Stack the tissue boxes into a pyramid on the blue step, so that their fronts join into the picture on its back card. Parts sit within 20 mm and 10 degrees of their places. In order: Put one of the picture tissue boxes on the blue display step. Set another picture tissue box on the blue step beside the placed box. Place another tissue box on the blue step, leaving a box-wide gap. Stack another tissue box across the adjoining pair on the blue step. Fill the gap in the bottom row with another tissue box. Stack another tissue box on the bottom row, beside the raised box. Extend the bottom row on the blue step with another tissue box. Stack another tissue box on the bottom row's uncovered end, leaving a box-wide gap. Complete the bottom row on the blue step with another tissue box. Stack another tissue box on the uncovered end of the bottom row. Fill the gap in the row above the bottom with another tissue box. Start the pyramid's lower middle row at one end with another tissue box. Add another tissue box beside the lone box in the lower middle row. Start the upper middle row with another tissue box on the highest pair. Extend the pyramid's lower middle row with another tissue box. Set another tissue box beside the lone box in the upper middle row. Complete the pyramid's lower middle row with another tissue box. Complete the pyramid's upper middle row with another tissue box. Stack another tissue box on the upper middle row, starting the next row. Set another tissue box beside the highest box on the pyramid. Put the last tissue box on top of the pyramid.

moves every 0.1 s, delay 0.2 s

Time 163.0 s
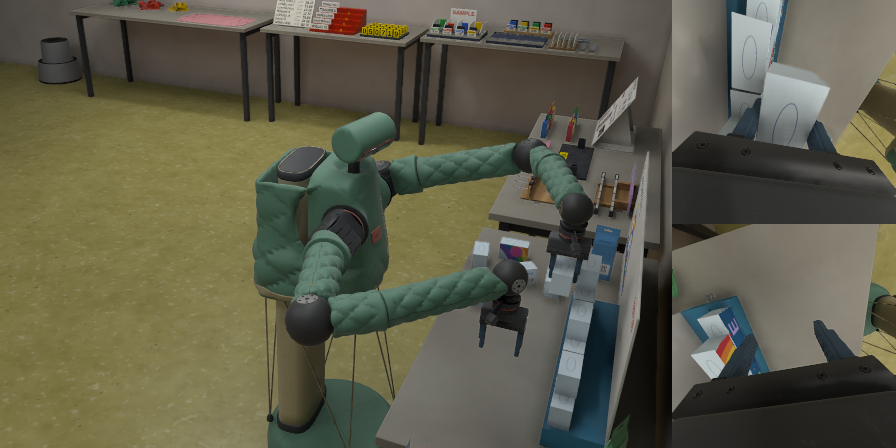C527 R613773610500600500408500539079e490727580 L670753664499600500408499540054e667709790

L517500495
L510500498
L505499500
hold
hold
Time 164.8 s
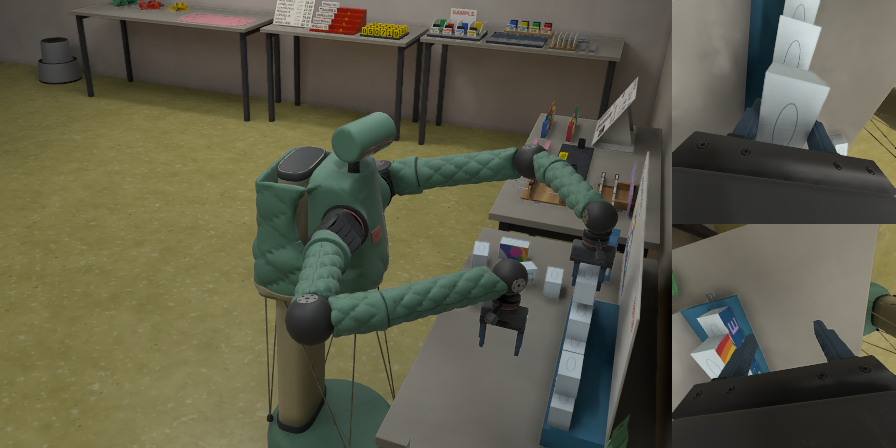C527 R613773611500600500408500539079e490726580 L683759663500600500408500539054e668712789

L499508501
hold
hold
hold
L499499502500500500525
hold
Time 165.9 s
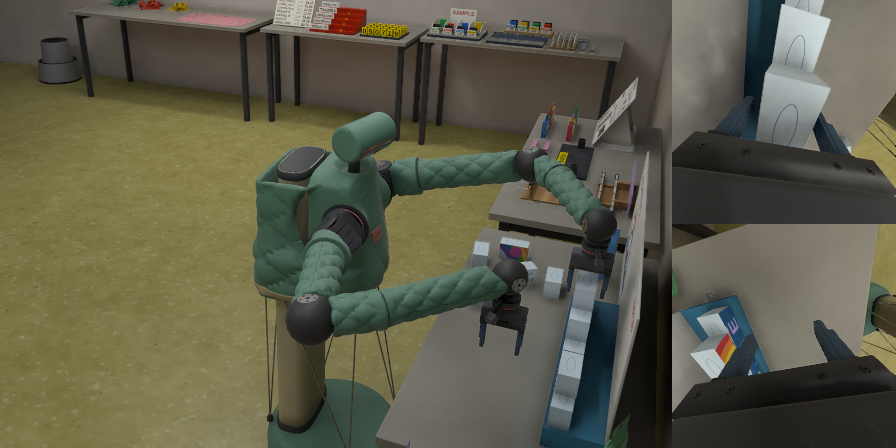C527 R613773611500600500408500539079e490726580 L683763663500600500408500539079e669714789

L499485502
L499475501
L499466502
L499457505500499499500
L499452510500498500500
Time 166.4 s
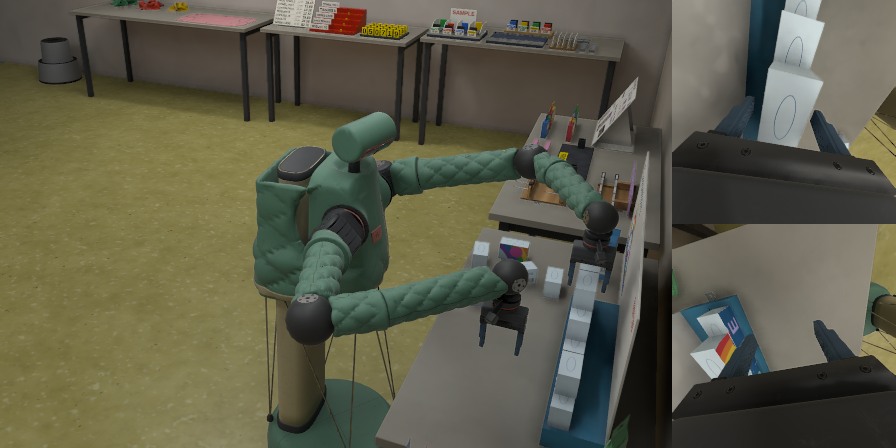C527 R613773611500600500408500539079e490726580 L683754663500600500408500539079e667710789

L499455519500496500500
L499464530500493500500
L499476543500490500500
L498488551500488500500e506494539
L498499558500486500500e507498547
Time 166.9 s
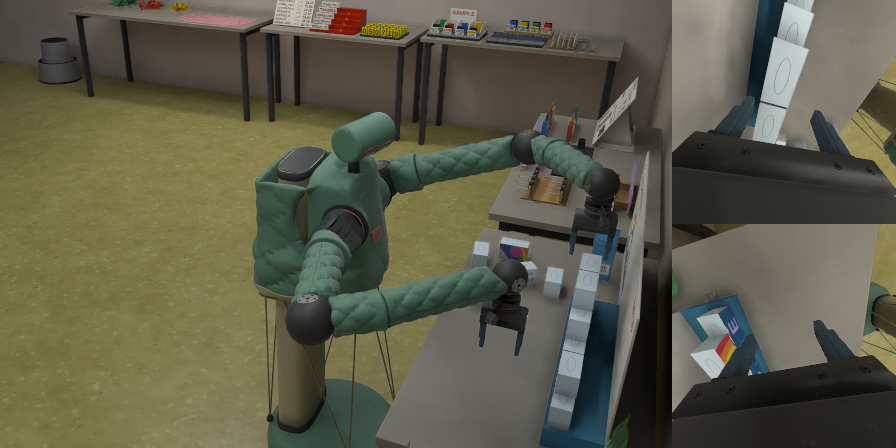C527 R613773611500600500408500539079e490726580 L683734674500600500405500530079e667700800

L497507561500485500500e507503551
L497515560500485501500e507509551
L498520559500485501500
L498525559501484501500
L498528558501484500500
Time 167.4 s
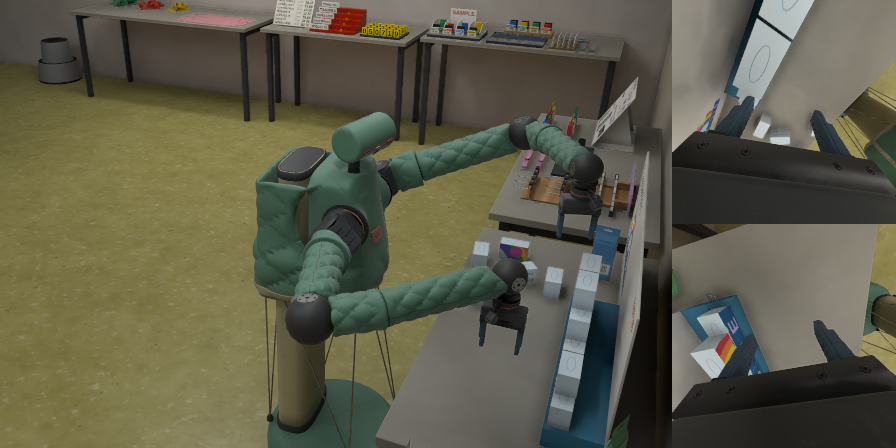C527 R613773611500600500408500539079e490727580 L682739705500600500400500504079e670700831

L497529557500485500500
L497529558500485500500e497517551
L498529558500485501500e494516550
L498527557500485501500e492516548
L498528557500485500500e490519548
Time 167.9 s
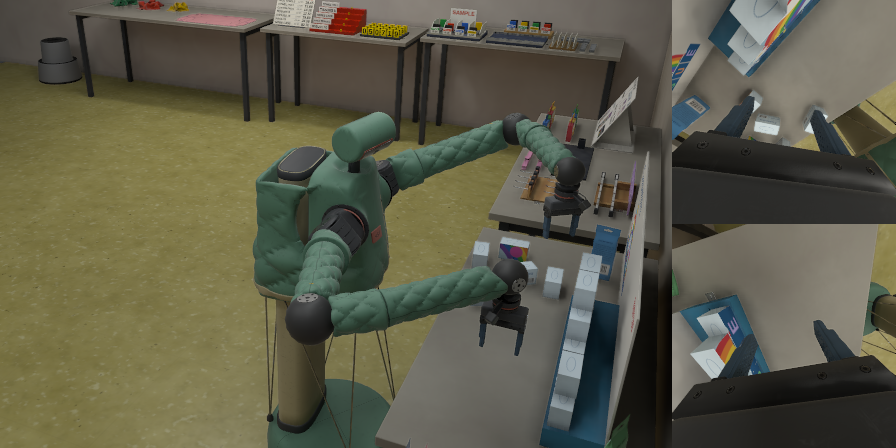C527 R613773611500600500408500539079e490727580 L682755735500600500403500475079e668708861

L498528557501484500500e488520548
L498528556500485500500e485519546
R499498501 L498528556500485500500
L498528557500485501500
L498528557500485501500
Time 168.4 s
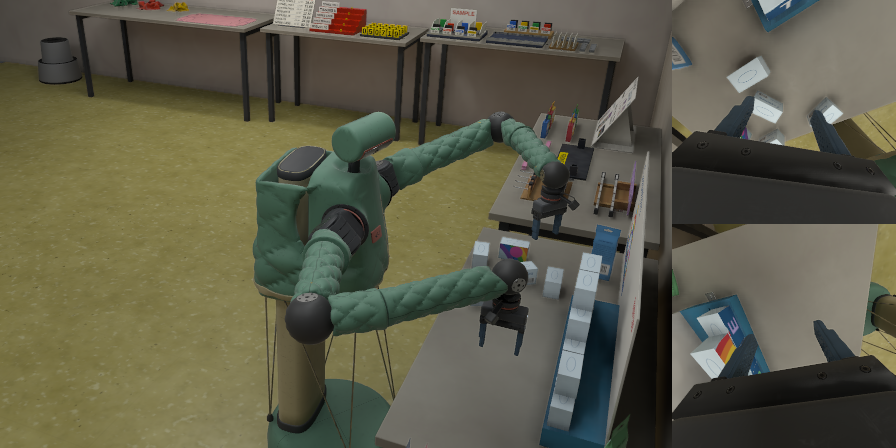C527 R613773611500600500408500539079e490727580 L681771765501600500414500449079e659717890

L498529558500485500500e475521544
L497528556501485500500e473518543
L497528556501485500500e471521542
L498529558500484500500e468523540
L498529557500485500500e466522539
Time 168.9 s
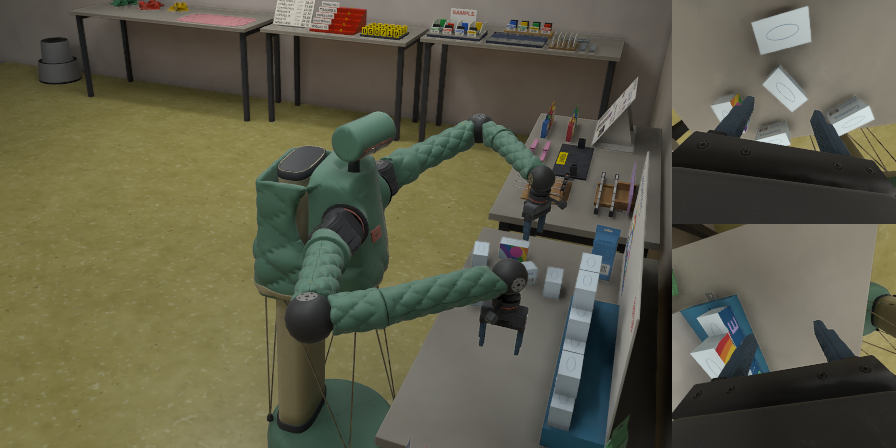C527 R613773611500600501408500539079e490727580 L681787794500600500432500427079e644729916

L498528557500485500500e465521535
L498527555500486500500e464519533
L499525551500486500500
L498522544501488500500
L498518536501490500500
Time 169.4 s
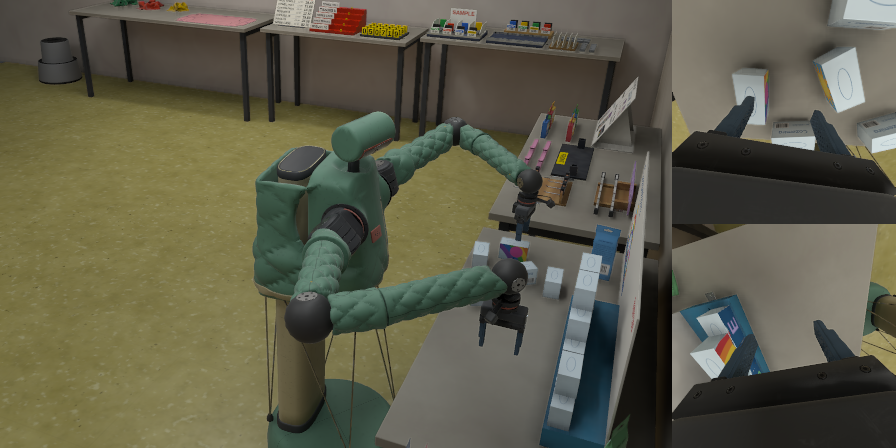C527 R613773611500600500408500539079e490727580 L680802823500600499454499411079e624739937

L499511524500494500500
L499507516500496500500
L499503507
hold
hold
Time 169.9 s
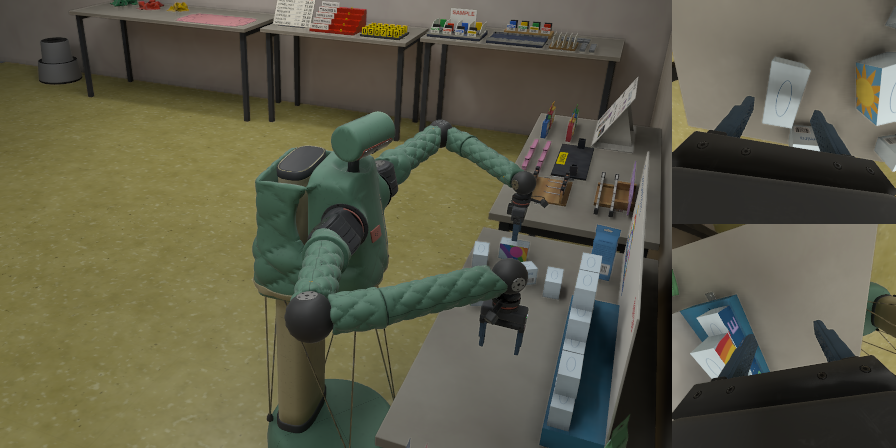C527 R613773611500600500408500539079e490727580 L680808835500600500464500407079e614744943

hold
L499498500
hold
L499498499
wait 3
L499506500
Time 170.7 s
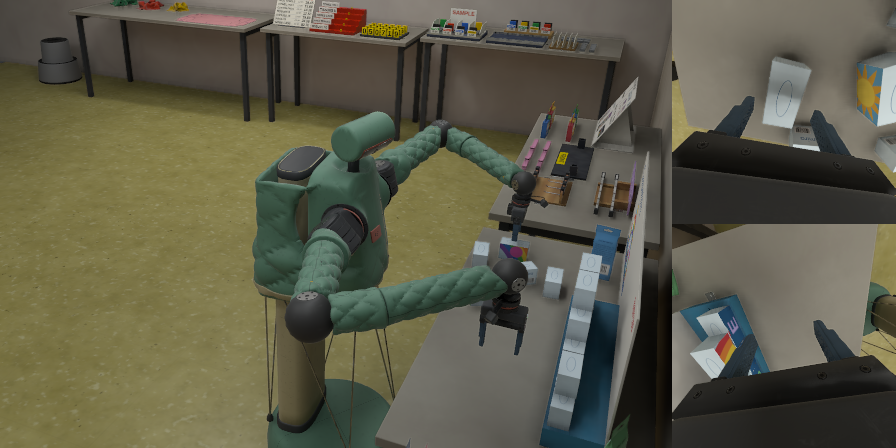C527 R613773611500600500408500539079e490727580 L680808835500600500464500407079e615744943

L499513500
L500521501
L500526501
L499528501
L499526500
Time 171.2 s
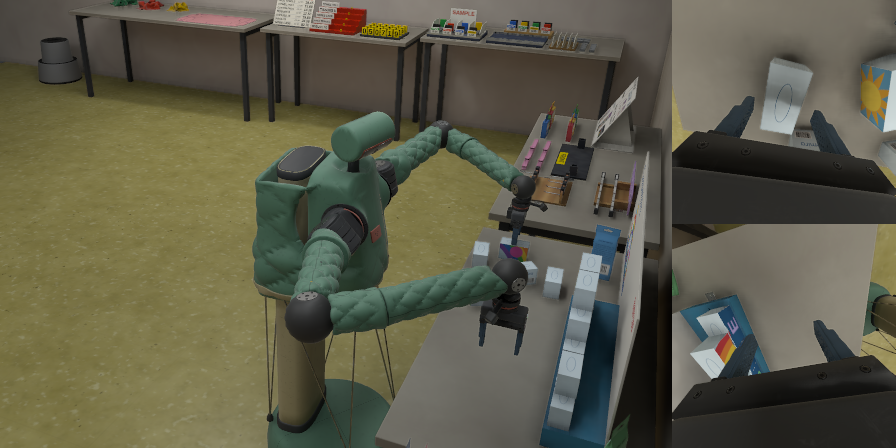C527 R613773611500600500408500539079e490727580 L680815835500600500464500407079e616745942

L499520500e507499495
L499512500
L499505500
hold
hold
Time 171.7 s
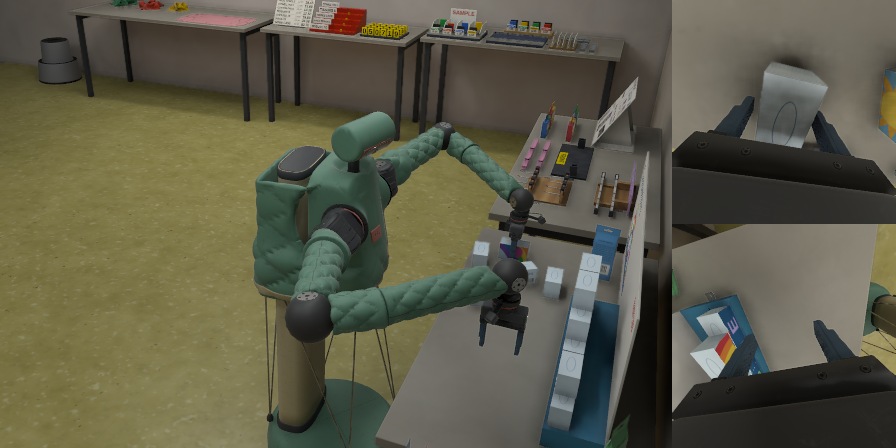C527 R613773611500600500408500539079e490727580 L680826835500600500464500407079e617746941

L499498501
hold
hold
L499499500500500499474
hold
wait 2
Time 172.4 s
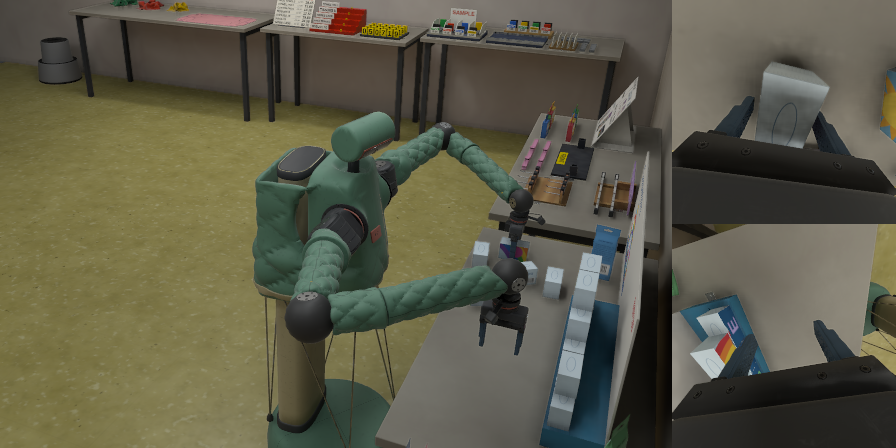C527 R613773611500600500408500539079e490727580 L680826835500600500464500407073e617746942

hold
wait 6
L500499501
hold
hold
hold
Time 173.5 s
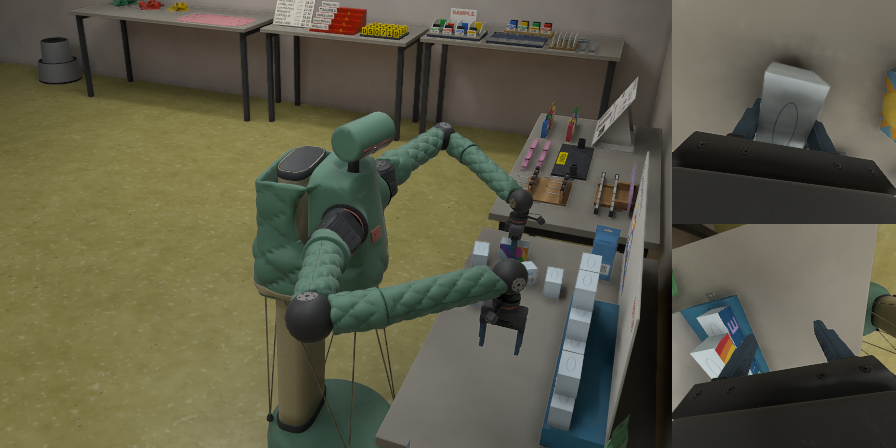C527 R613773611500600500408500539079e490727580 L680826835500600500464500407055e617746942

R497499496 L499495500
R494499489 L499490500
R490498479 L499482500
R486498471 L498476500
R483499462 L498469497
R481499457 L498464493500501500500
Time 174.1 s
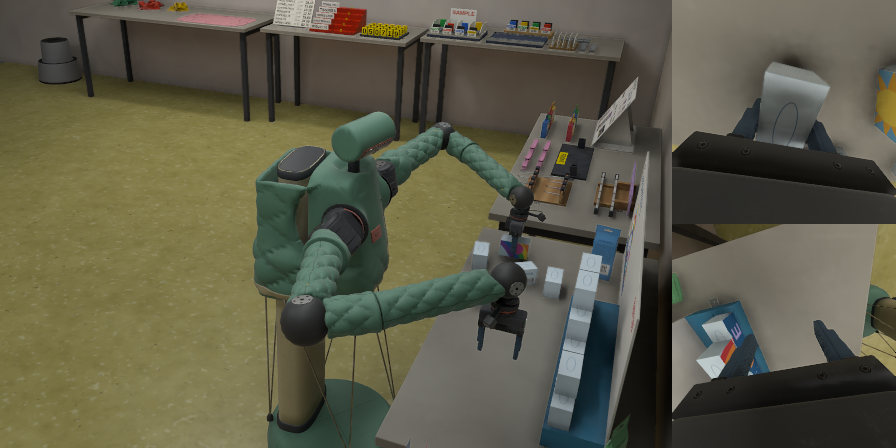C527 R609772603500600500408500539079e485731580 L680820835500600500464500407055e616746942

R482499459 L496465484500504500500
R485499467 L495469474500506500500
R490499476499500500500 L493475463500508501500e532485477
R493499485 L490480453500511501500e539483470
R496498493 L489484445500513500500e544483464
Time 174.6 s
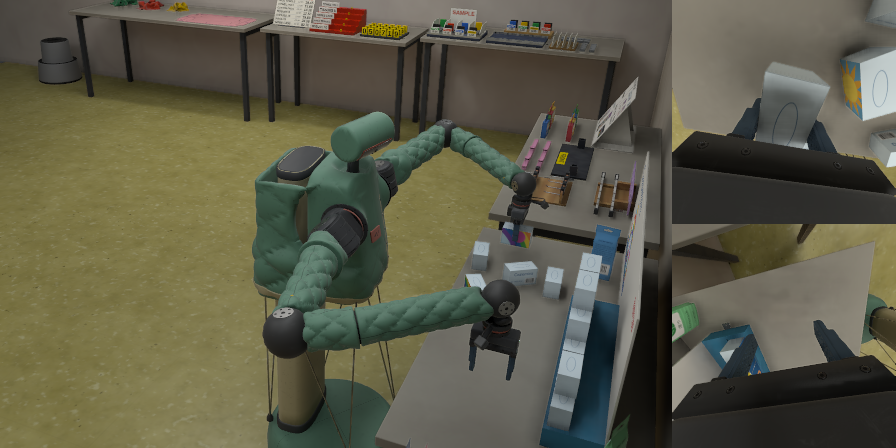C527 R601773584500600501408500539079e477739581 L678804824500600500456500410055e623741937

R498499499 L488487442500513500500e546483458
L487486439500514500500e547482453
L487486440499514500500e544483450
L487486440499514500500e542486448
L487486439499514500500e541486443
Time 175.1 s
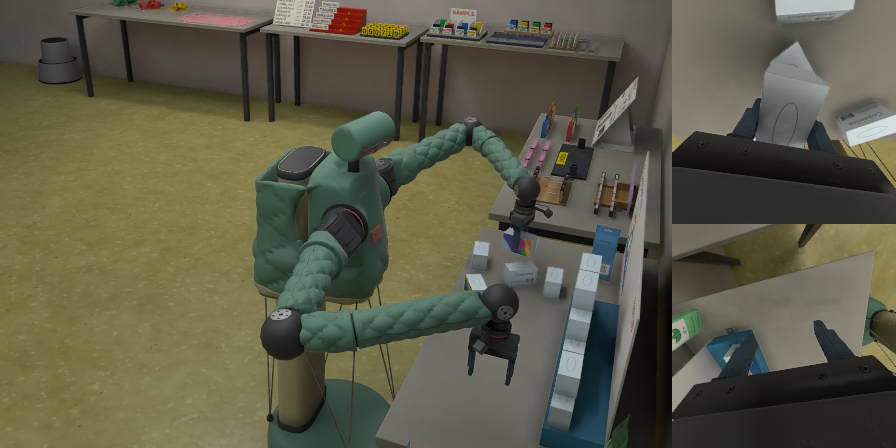C527 R600773582500600500408500539079e476740581 L672797792500600501436500424055e645731916

L488488441499514500500e537487441
L488487441499514500500e534487439
L487486439500514500500e532486437
L487486439500514500500e528487437
L487486439499514500500
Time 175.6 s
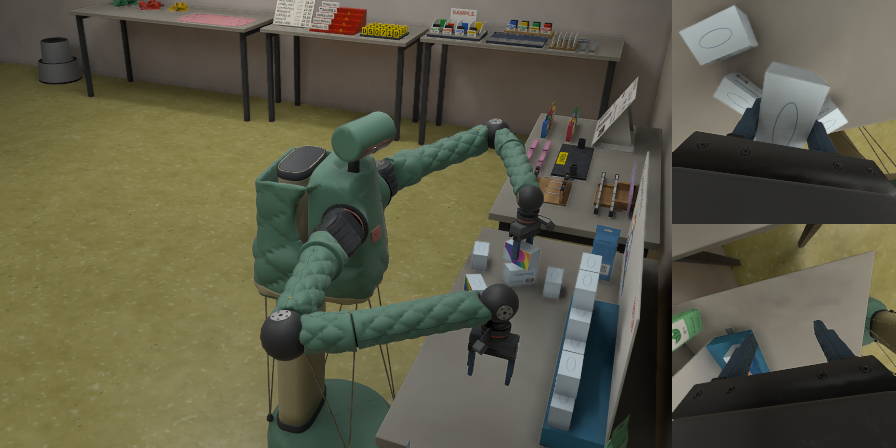C527 R600773582500600500408500539079e475740581 L665790760500600500418500443055e663723886

L487486439499514500500
L488486440499514500500
L487486440499514500500e514492433
L487486440499514500500e511493433
L488486441499514499500e507495434
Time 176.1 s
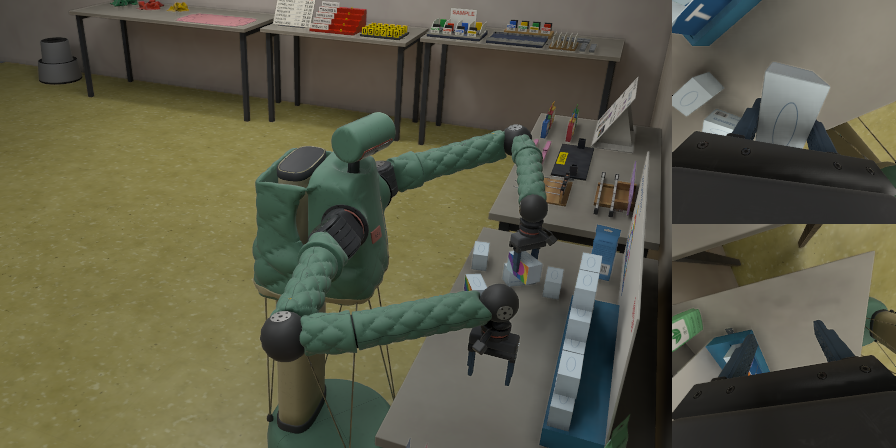C527 R600773582500600500408500539079e475740581 L658784726499600500406500466055e673718852

L488487440499514499500e504496433
L487486439500514500500
L487485440500514500500
L487486439499514500500
L488486440499514500500
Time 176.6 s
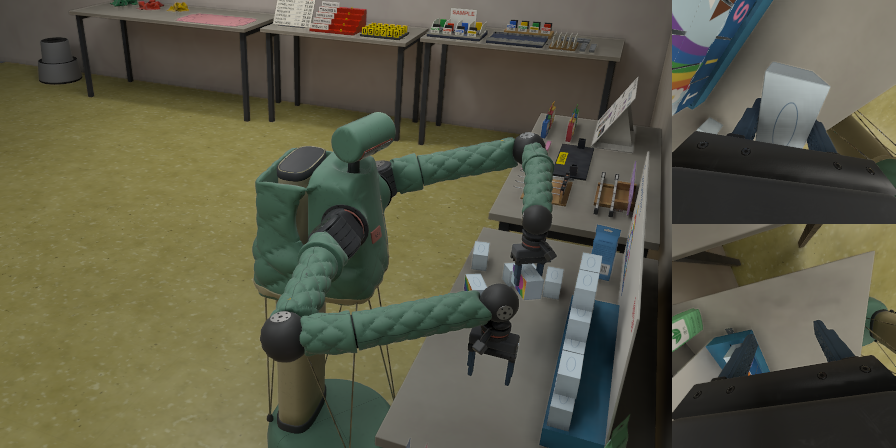C527 R600773582500600500408500539079e476740581 L651777690500600501400500494055e674714818

L488486440499514500500
L488487440499514499500
L489488441499514499500e482502436
L490489440499514500500e479503435
L493490442499513500500
